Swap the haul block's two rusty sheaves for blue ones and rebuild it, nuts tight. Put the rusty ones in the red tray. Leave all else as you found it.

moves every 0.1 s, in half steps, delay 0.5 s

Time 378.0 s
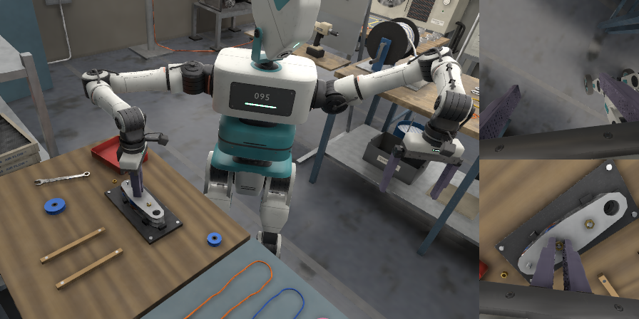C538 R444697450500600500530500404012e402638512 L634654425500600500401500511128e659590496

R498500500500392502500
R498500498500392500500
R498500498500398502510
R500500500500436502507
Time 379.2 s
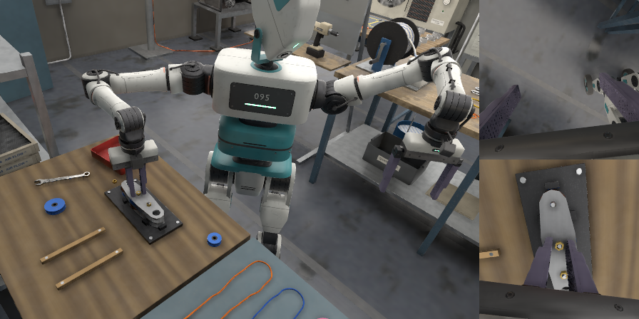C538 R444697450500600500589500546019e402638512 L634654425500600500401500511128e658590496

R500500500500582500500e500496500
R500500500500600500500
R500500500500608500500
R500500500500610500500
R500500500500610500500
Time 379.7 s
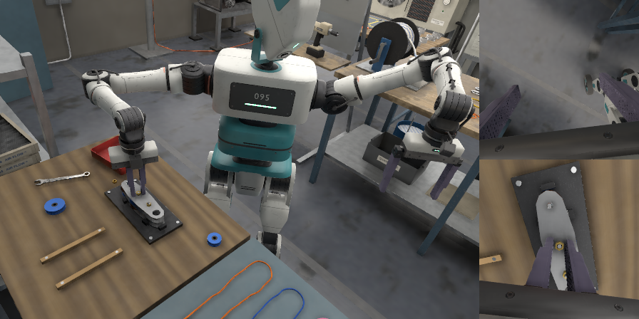C538 R444697450500600500596500527019e402638512 L634654425500600500401500511128e658590496

R500500500500610500500e500494498
R500500500500610500500
R500500500500610500500
R500502500500610500500
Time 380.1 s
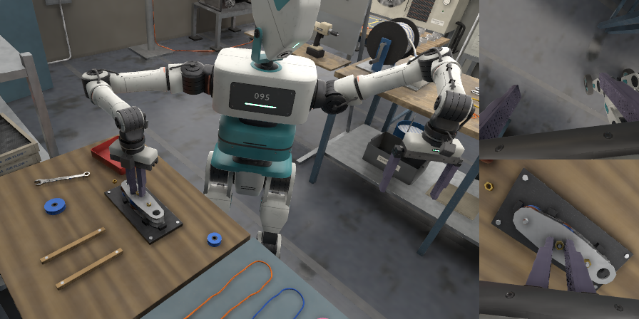C538 R444697450500600500581500442019e402638512 L634654425500600500401500511128e659590496

R500500500500610500500
R500498500498610500500
R500500500498610500500
R500502500500610500500
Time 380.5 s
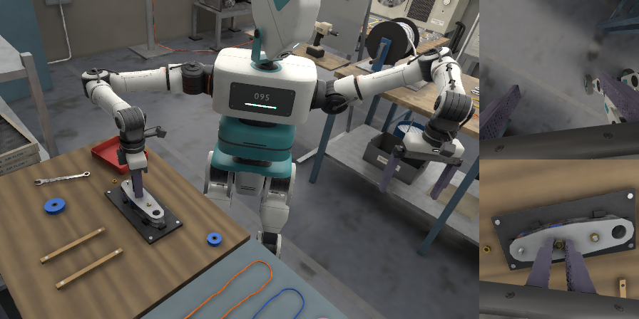C538 R444697450500600500521500402019e402638511 L634654425500600500401500511128e659590496

R500500500500608498500e500494500
R500500500500608500500
R500500500500610500500
R502500500500610500500
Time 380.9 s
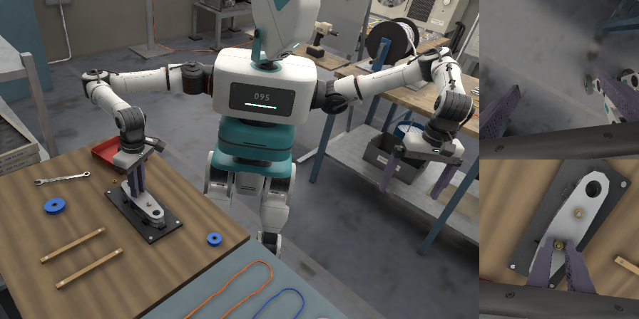C538 R444697450500600500434500425019e402638512 L634654425500600500401500511128e659590496

R500500500500610500500
R500500500500610500500
R500500500500610500500
R500500500500610500500
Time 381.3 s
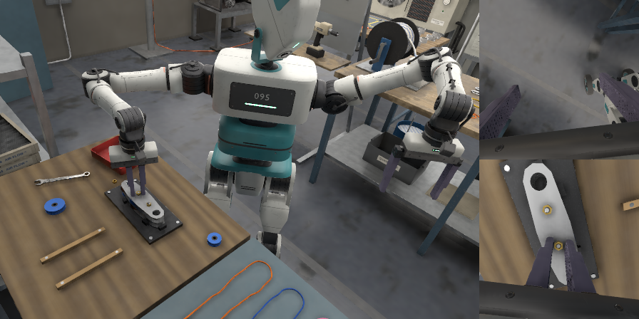C538 R444697450500600500401500488019e402638512 L634654425500600500401500511128e659590496

R500500500500610500500e497494503
R500500500500610500500
R500498500500602500481
R500500500500560500500
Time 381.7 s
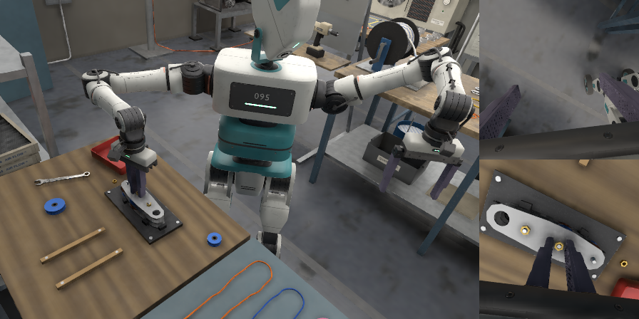C538 R444697450500600500431500573019e402638512 L634654425500600500401500511128e659590496

R500502500500512500500
R500500500500476500500
R500500500500452500500
R500500500500424500500
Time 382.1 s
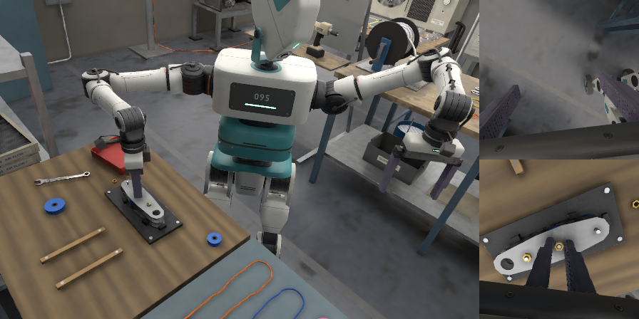C538 R444697450500600500495500600019e402638512 L634654425500600500401500511128e658590496

R500500500500402500500
R500498500500394500500
R500498500500390500500
R500498500500390500500e500492498
